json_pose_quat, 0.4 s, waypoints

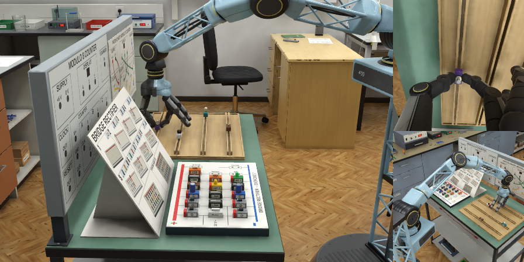R 861 -304 51, -1 -1 -100, -97 26 1, 10, tips 0 -18 175, 30 116 163, 0 16 177, -30 116 164. Camera 1096 1321 630, -22 -91 -35, -97 23 -1
{"arm": {"position": [0.861, -0.304, 0.051], "rotation": [0.005, 0.609, -0.794, 0.000], "gripper": 0.010, "thumb": [0.000, -0.018, 0.175], "index": [0.030, 0.116, 0.163], "middle": [0.000, 0.016, 0.177], "ring": [-0.030, 0.116, 0.164]}}

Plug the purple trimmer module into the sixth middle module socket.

{"arm": {"position": [0.861, -0.301, 0.069], "gripper": 0.000, "thumb": [0.000, 0.016, 0.156], "index": [0.030, 0.104, 0.172], "middle": [0.000, -0.034, 0.143], "ring": [-0.030, 0.109, 0.169]}}
